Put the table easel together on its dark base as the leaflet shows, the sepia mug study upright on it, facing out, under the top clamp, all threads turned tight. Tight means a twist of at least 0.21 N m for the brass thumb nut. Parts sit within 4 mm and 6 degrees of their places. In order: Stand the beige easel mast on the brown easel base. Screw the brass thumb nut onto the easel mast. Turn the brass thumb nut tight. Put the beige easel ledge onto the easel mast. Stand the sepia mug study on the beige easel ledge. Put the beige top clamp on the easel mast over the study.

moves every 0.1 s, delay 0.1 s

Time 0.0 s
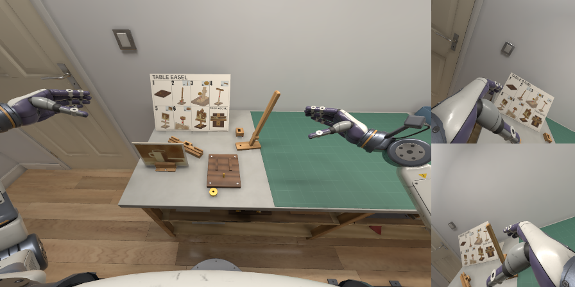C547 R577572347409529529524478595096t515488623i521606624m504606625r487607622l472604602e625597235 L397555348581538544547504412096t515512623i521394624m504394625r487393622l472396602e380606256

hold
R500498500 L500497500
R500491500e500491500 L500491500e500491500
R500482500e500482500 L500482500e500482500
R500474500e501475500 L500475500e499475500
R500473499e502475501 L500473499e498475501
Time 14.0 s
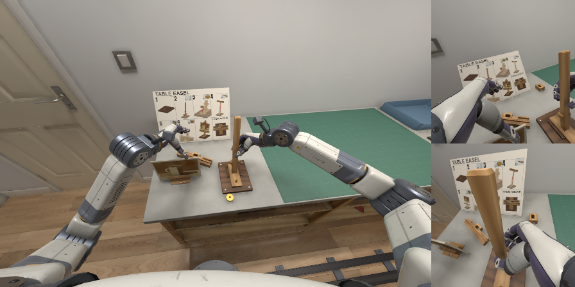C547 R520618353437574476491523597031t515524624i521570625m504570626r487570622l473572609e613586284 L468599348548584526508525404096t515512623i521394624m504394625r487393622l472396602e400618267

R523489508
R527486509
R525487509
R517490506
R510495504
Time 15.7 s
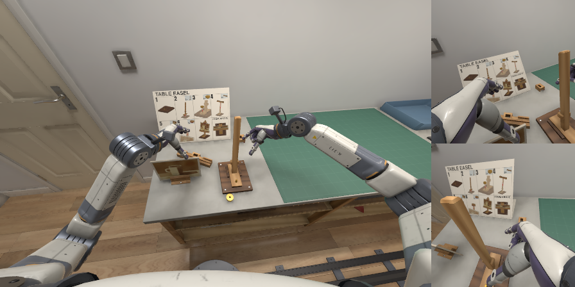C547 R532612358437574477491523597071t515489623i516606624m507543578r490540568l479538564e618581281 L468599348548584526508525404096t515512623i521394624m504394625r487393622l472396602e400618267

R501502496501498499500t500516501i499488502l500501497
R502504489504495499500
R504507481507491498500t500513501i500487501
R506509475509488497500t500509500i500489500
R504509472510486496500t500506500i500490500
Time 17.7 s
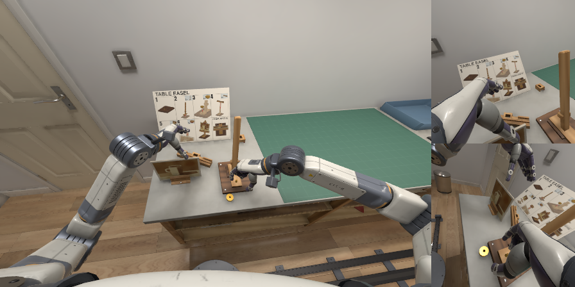C547 R520629320484598487416494554037t515510625i515583626m506543575r490540566l478539559e621580278 L468599348548584526508525404096t515512623i521394624m504394625r487393622l472396602e400618267

R485514492507484495500e488450540
R487516493506484495500e481451540
R490517494506485494500e475454538
R493518496506485494500e472455535
R497518498505488495500e474466527
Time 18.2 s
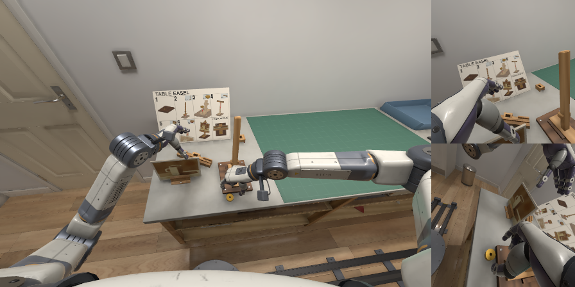C547 R514636317495600495405497531037t515510625i515583626m506543575r490540566l478539559e614560294 L468599348548584526508525404096t515512623i521394624m504394625r487393622l472396602e400618267

R499518499503492497500e482486516 L500500500
R500515499e491501507
Re499504501
hold
R500500500
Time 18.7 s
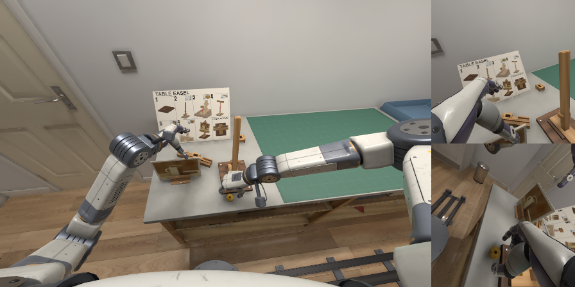C547 R513644316500600500402500519037t515510625i515583626m506543575r490540566l478539559e606553301 L468599348548584526508525404096t515512623i521394624m504394625r487393622l472396602e400618267

hold
hold
hold
R500506500500499500500t500504500i500496500
R500511499t500505500e494503504
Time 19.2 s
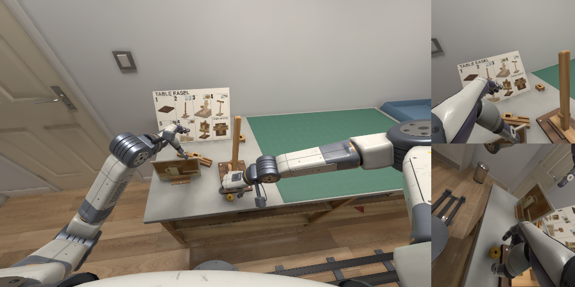C547 R513644316500600500402500519037t515510625i515583626m506543575r490540566l478539559e606553301 L468598348548584526508525404096t515512623i521394624m504394625r487393622l472396602e400618267

R500514499500499500500i500496500
R500512500501499500500t500504500i500495500
R500512500t500503500i500495500
R500510500t500504500i500494500
Rt500504500i500493500
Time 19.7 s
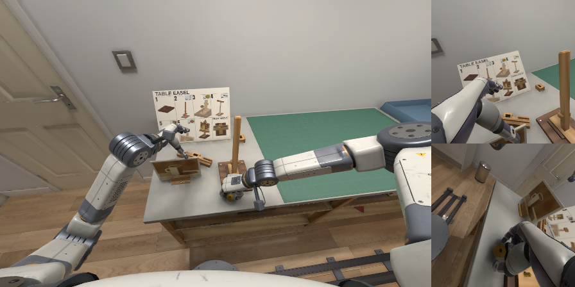C547 R513650316500600500402500517027t515517625i515575626m506543575r490540566l478539559e604556302 L468598348548584526508525404096t515512623i521394624m504394625r487393622l472396602e400618268

Rt500504500i500494500
Rt500505500i500493500
Rt500505500i500493500
Rt499505500i500493500
Rt500502499i500497499
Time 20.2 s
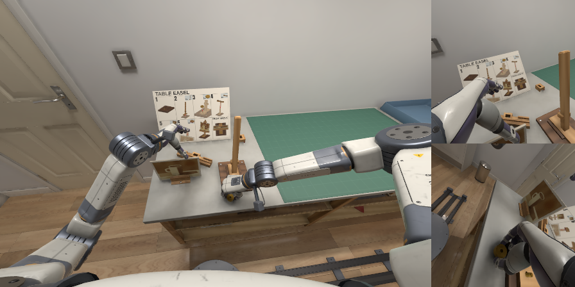C547 R513651316500600501402500517016t515523625i515566626m506543575r490540566l478539559e604557302 L468598348548584526508525404096t515512623i521394624m504394625r487393622l472396602e400618268

Rt500505499i501493498m500500499r500500499
Rt501511497i502489496m500500497r500500497l501500498
Rt501515497i502486496
R500500500m500500497r500500497l501501497
Rm500500497r500500497
Rm500500497l501500498
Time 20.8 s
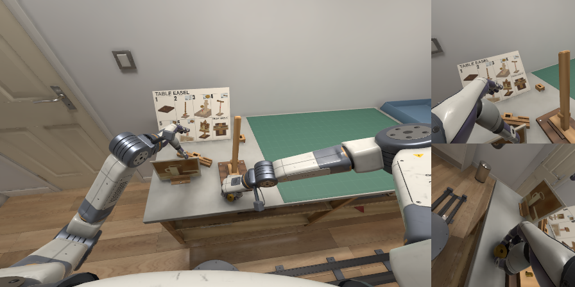C547 R513651316500600501402500517014t515524624i515564626m506544572r490540563l479540557e604557302 L468598348548584526508525404096t515512623i521394624m504394625r487393622l472396602e400618268

Rm500500497r500500497l500500498
hold
Rm500500497r500501497l500500498
R500496500500501500500
R500489501500504500500m500500497r500501498l500501498
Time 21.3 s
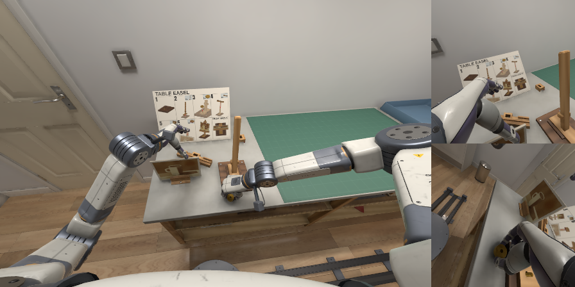C547 R513650316500600501402500518014t515524624i515564626m507544566r490541558l479540553e605557302 L468598348548584526508525404096t515512623i521394624m504394625r487393622l472396602e400618268

R500483501501509500500
R501481501501515500500m500501498r500501498l500501498
R503479502502519501500
R504478505502520501500
R505478508502520501500
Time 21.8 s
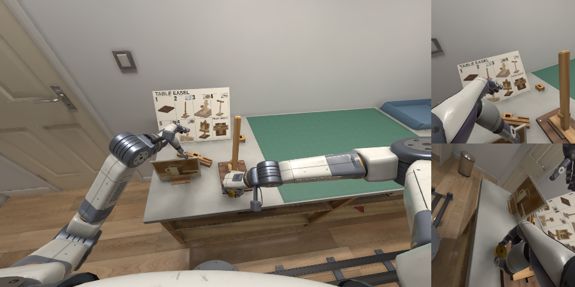C547 R514642317500600502408499539015t515524624i515564626m507545564r490542556l478541551e611561297 L468598348548584526508525404096t515512623i521394624m504394625r487393622l472396602e400618268

R506480511501520500500
R508482514500521500500
R509485516500521501500
R510489520500520501500
R510495522499520500500
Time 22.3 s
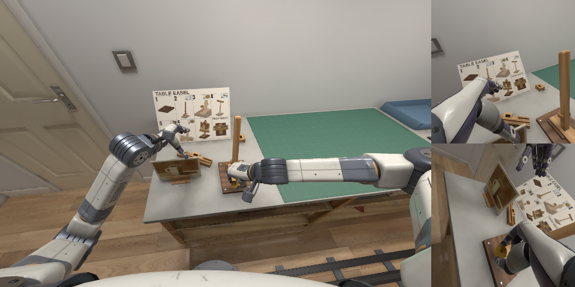C547 R517633324500600503428497569015t515524624i515564626m507545564r490542556l478541551e615564292 L468598348548584526508525404096t515512623i521394624m504394625r487393622l472396602e400618268

R508502522498519500500
R506510520498519500500
R505514515499515499500
R503516508499510499500
R501512503500505500500
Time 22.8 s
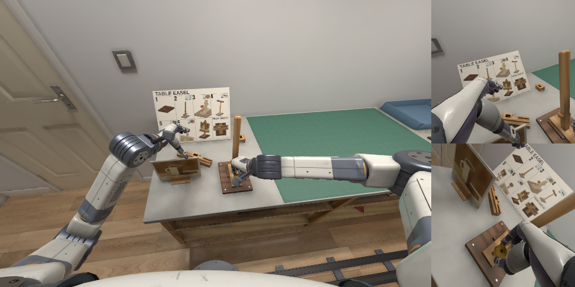C547 R521636333500600500452500588015t515524624i515564626m507545564r490542556l478541551e613568293 L468598348548584526508525404096t515512623i521394624m504394625r487393622l472396602e400618267

R500507500500502500500
hold
R500500500
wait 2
R500503501
R500506502
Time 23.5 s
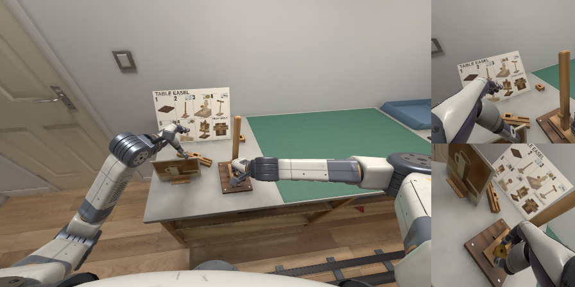C547 R521639333501600500454500589015t515524624i515564626m507545564r490542556l478541551e612571293 L468598348548584526508525404096t515512623i521394624m504394625r487393622l472396602e400618268

R499507502
R499506501500500501500
R500506500
R501506500
hold
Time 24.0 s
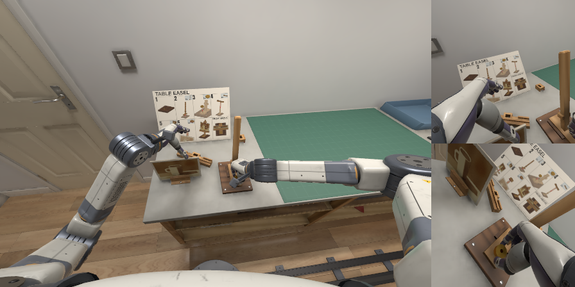C547 R521642334500600500454500589015t515524625i515564626m507545564r490542556l478541551e611572293 L468598348548584526508525404096t515512623i521394624m504394625r487393622l472396602e400618268

R500501500500504500500
R500501500500520500500e489509506
R500501500500537500500
R500500500500547500500
R499500500500547499500
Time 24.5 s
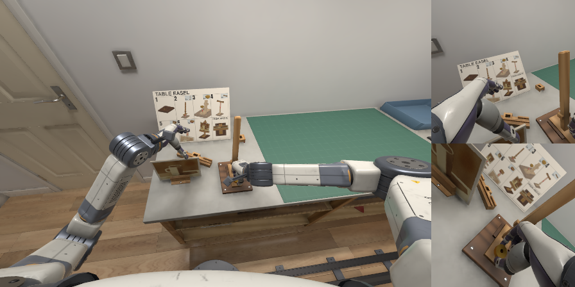C547 R521643334499600500478500598015t515524624i515564626m507545564r490542556l478541551e607576295 L468598348548584526508525404096t515512623i521394624m504394625r487393622l472396602e400618268

R499500500500531499500
R499500500500513499500t503513497m500500499r499501500
hold
hold
R499500500500500500500t504514497
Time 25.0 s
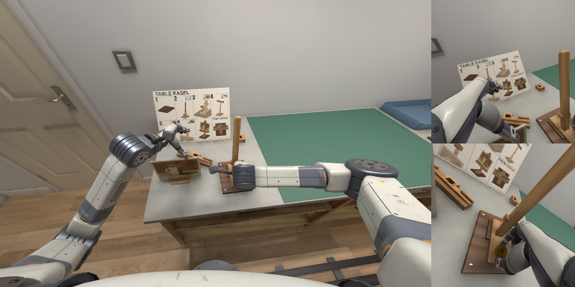C547 R521643334500600500523500597015t513524624i515564626m507545563r490543556l478541551e598584299 L468598348548584526508525404096t515512623i521394624m504394625r487393622l472396602e400618267

R499501499t502507499i501493499
R500501498500498500500t499500500i500500501
R499500496t500498500i500502500
R499500492500498500500t500495500i500503499
R501500489500496500500t500493500i500508499m500500502r500499502l500499501
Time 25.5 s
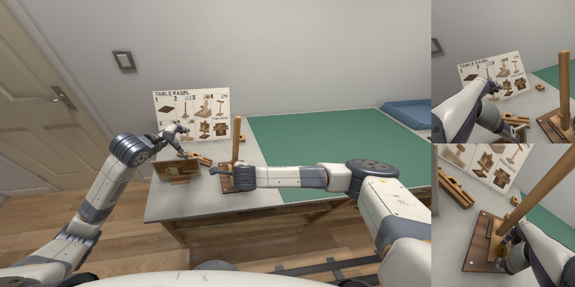C547 R521643333500600500521500598018t513523624i515568627m507545563r489543556l478541551e598583299 L468598348548584526508525404096t515512623i521394624m504394625r487393622l472396602e400618267

R508500486500491500500t501496500i501506499m500499507r500500504l501497503
R513500485499487500500t501499500i501502498m500498507r500499503l501498505
R515500485499485500500t501501500m499499507r500498506
R511500486500485500500t501501500i500493499m499500505
R506500487500485500500i501491499r500499505l500500502
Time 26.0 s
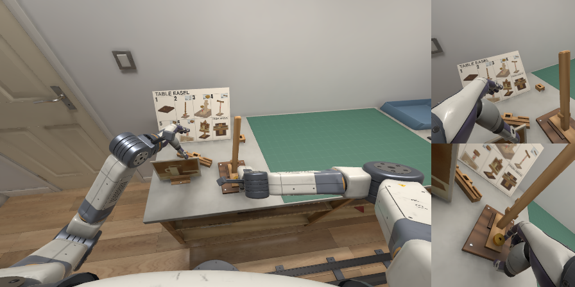C547 R525643327500600500503500600028t514519624i515582625m506543571r490540562l479539556e606581294 L468598348548584526508525404096t515512623i521394624m504394625r487393622l472396602e400618267

R500500489500485500500i501490500r500500502
R496500493500484501500i501490500m500500501r500500502l501500502
R491500496500484501500i502491500l501500502
R486500500499484501500
R483500505499484500500l500500501
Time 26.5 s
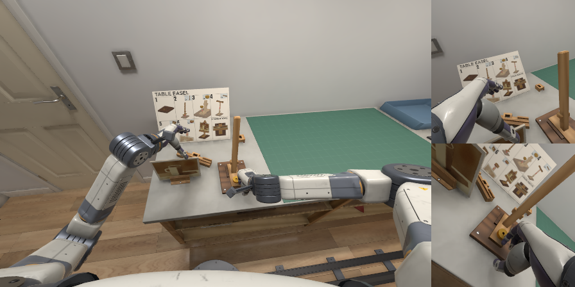C547 R525643324500600500477500597020t515519624i515567624m506543574r490540566l479539559e612577290 L468598348548584526508525404096t515512623i521394624m504394625r487393622l472396602e399618268

R484501509500484500500i501506502
R488501512500486500500i500510503
R491501513500489500500i499512502
R496500513500494500500i498511501
R500500512i498507500
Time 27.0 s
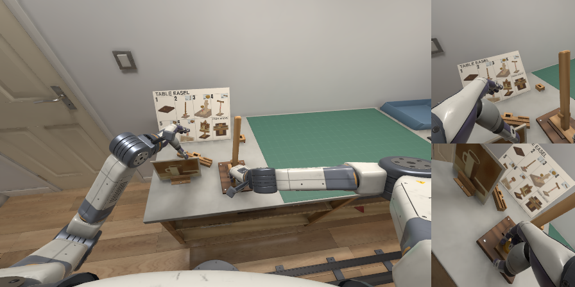C547 R519643327500600500456500590023t515520624i516573626m506543574r490540566l478539559e610574293 L468598348548584526508525404096t515512623i521394624m504394625r487393622l472396602e400618267

R505500510i499501500
R510500508i500498500
R515500504
R518500500
R518501496
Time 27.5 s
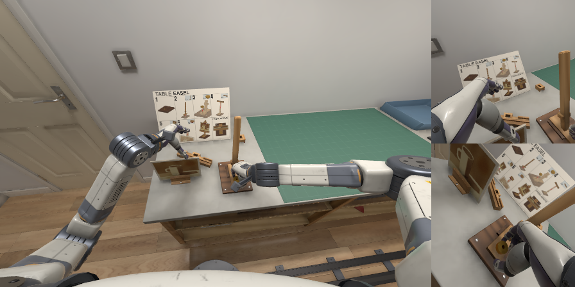C547 R523643331500600500455500589026t515520624i515577626m506543574r490540566l478539559e612572292 L468598348548584526508525404096t515512623i521394624m504394625r487393622l472396602e400618267

R517501492i500495499
R514501489i500493499
R508500486i500491499
R501500486i501491499
R494500488i501492500
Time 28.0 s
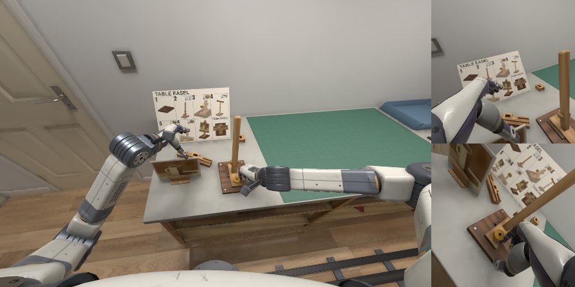C547 R529643327500600500455500590025t515519624i514577625m506543574r490540566l478539559e618570286 L468598348548584526508525404096t515512623i521394624m504394625r487393622l472396602e400618267

R488500491i501493500
R482500494i501496500
R478500498i501501500
R478501504i501506501
R481501509i500511502
